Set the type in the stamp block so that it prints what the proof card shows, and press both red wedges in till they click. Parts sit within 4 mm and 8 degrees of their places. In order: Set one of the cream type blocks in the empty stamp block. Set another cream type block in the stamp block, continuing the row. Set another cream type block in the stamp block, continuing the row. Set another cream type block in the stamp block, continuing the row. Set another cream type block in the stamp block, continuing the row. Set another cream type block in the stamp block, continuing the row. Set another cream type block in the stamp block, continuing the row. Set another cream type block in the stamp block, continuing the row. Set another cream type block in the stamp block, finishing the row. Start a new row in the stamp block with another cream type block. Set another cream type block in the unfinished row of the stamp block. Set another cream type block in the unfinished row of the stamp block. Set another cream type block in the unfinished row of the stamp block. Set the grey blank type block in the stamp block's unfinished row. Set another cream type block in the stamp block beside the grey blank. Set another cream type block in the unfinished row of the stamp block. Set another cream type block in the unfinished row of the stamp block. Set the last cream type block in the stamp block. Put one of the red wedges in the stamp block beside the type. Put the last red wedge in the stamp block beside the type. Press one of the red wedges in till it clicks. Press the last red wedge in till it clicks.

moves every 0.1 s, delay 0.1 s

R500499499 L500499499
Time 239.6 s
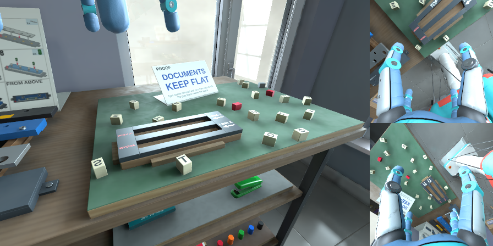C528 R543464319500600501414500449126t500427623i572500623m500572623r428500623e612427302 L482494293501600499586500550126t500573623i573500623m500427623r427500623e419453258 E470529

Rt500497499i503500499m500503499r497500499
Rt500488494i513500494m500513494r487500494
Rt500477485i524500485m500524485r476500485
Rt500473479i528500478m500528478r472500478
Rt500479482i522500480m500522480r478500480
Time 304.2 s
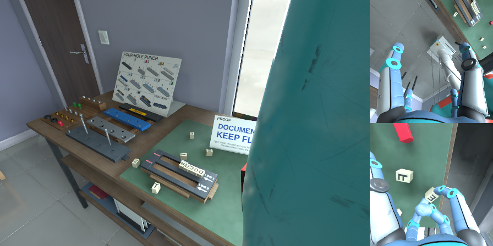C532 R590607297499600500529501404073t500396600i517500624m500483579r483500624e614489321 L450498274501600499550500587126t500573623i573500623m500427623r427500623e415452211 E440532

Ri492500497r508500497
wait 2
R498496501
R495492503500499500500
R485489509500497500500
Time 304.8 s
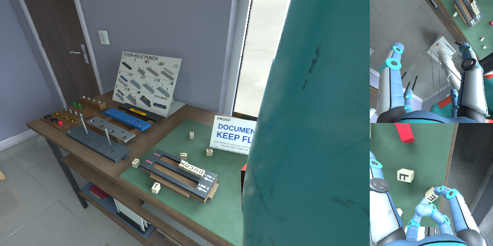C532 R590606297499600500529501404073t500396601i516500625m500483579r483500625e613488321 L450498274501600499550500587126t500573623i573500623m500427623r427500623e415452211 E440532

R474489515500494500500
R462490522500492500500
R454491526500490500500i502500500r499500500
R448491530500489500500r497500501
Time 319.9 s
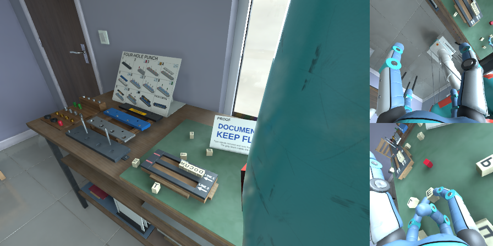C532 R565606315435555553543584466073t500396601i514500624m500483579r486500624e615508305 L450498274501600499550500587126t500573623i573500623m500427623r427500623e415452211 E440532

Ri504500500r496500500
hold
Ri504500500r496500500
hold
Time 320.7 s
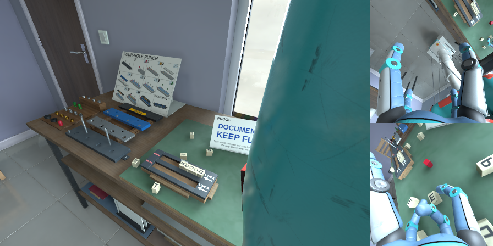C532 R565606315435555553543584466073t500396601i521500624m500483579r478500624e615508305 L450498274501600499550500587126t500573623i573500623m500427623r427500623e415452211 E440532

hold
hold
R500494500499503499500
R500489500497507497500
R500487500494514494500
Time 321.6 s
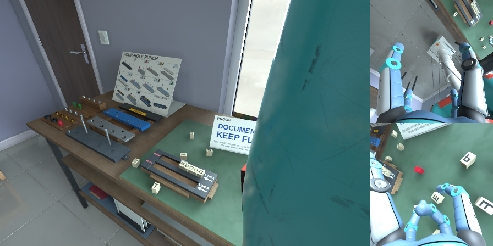C532 R565601315467572560534569436073t500396601i523500623m500483579r477500623e619502302 L450498274501600500550500587126t500573623i573500623m500427623r427500623e415452211 E440532

R500496500477536493500
R500496500476536496500
R501496500476537499500
R501497500477537503500
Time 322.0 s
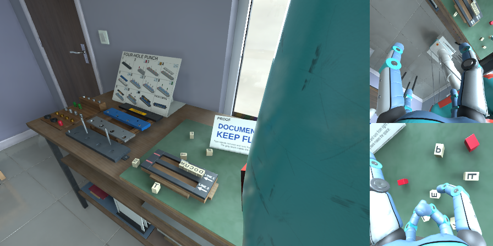C532 R565599315500592540495540409073t500396601i523500623m500483579r477500623e617502307 L450498274501600499550500587126t500573623i573500623m500427623r427500623e415452211 E440532

R501498500478536505500
R502499500480532507500
R502499501484527508500
R501499500490519506500
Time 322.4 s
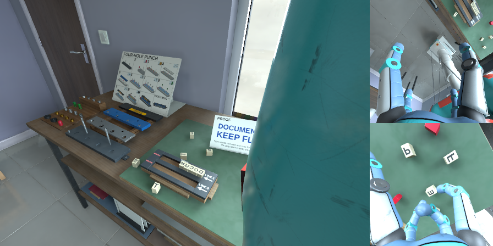C532 R565599315503600509448509415073t500396601i523500623m500483579r477500623e615497314 L450498274501600499550500587126t500573623i573500623m500427623r427500623e415452211 E440532

R501499500495510503500
R501499499498504502500
hold
hold
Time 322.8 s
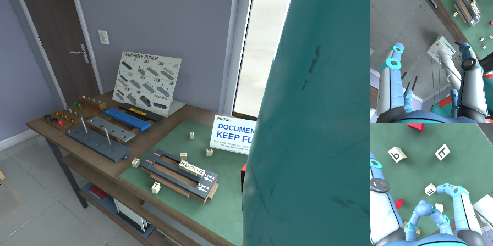C532 R565599315499600502436500423073t500396601i523500623m500483579r477500623e616493316 L450498274501600499550500587126t500573623i573500623m500427623r427500623e415452211 E440532

R500499500
hold
R499502501
R498505501
R497508501
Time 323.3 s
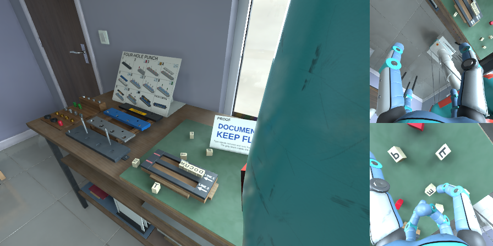C532 R565600315499600502437500423073t500396601i523500623m500483579r477500623e616494316 L450498274501600499550500587126t500573623i573500623m500427623r427500623e415452211 E440532

R497510501499500500500
R498511501
R499510501
R500507500
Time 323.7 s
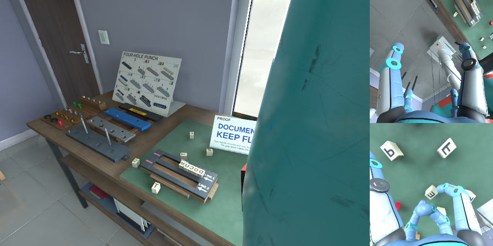C532 R563605316499600501437500423073t500396601i523500623m500483579r477500623e614498316 L450498274501600499550500587126t500573623i573500623m500427623r427500623e415452211 E440532

R500504499
Re501504495
hold
hold
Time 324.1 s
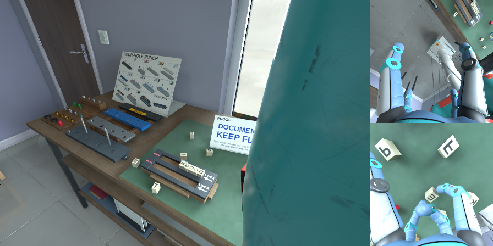C532 R563607316499600501436500423073t500396601i523500623m500483579r477500623e614500314 L450498274501600499550500587126t500573623i573500623m500427623r427500623e415452211 E440532

hold
Ri496500501r504500501
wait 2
Ri496500500r504500500
Ri495500500r505500500
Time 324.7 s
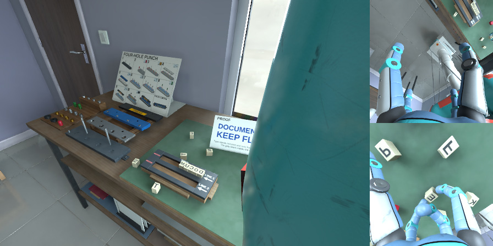C532 R563607316499600501437500423073t500396601i520500624m500483579r480500624e614500314 L450498274501600499550500587126t500573623i573500623m500427623r427500623e415452211 E440532

Ri495500499r505500499
Ri495500499r505500499
Ri494500498r506500498
Ri493500498r506500498
Ri493500497r507500498
Ri492500497
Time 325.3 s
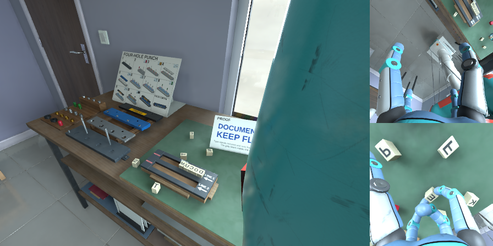C532 R563607316499600501437500423073t500396601i516500624m500483579r483500624e614500314 L450498274501600499550500587126t500573623i573500623m500427623r427500623e415452211 E440532

Rr508500497
R500498500
R497494502500498500500
R491489505500494500500
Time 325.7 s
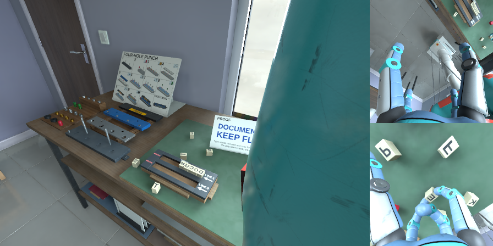C532 R563606316499600501437500423073t500396601i516500624m500483579r483500625e614500314 L450498274501600499550500587126t500573623i573500623m500427623r427500623e415452211 E440532

R478486513501484500500
R464485520500475500500
R453486526500468500500
R447487529500463500500
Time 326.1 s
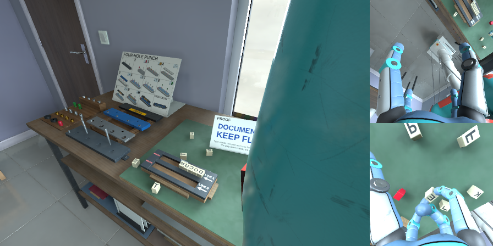C532 R554601321498600501455500411073t500396601i516500624m500483579r483500625e608499324 L450498274501600500550500587126t500573623i573500623m500427623r427500623e414452211 E440532

R445488530500461500500
R445489530500460500500e458509530
R444490530500460500500
R444492530499460500500
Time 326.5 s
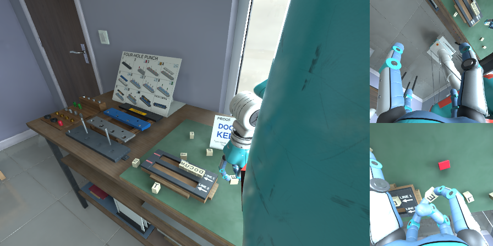C532 R530597333498600501510501401073t500396601i516500624m500483579r483500625e591501340 L450498274501600500550500587126t500573623i573500623m500427623r427500623e415452211 E440532

R443494531500460500500
R444496530500461500500
R450498526500465501500
R458500522500470501500
